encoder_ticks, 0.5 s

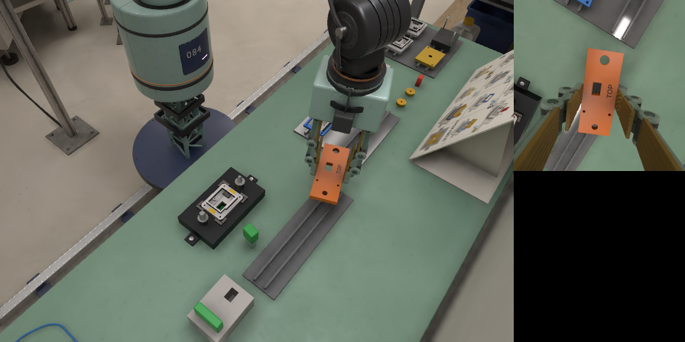R joints 17 38 101 0 41 -129, 775 -231 1000, 1 0 -100, 93 37 1, 55. Torso joints 150. Camera 971 -724 1676, -37 46 -81, 77 63 1
2245,2481,3196,2050,2511,578,55,150

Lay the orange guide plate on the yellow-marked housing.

2285,2462,3217,2047,2515,1050,44,150
